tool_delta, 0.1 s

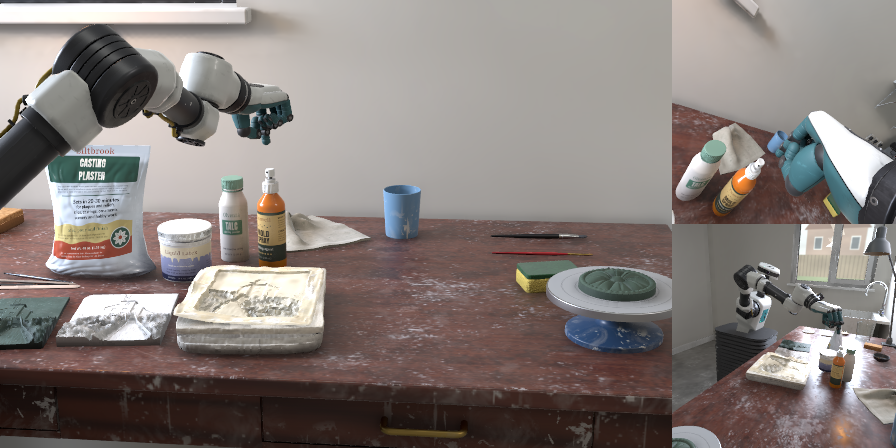R -122 365 1707, 20 89 40, 48 -45 76, 0, tips 21 44 80, 17 48 125, 6 43 75, -10 40 66, -23 39 60. Camera 601, 0 29 96, 100 1 0

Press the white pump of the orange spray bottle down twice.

R505506525499501499500t500500500i500500500m500500500r500500500l500500500
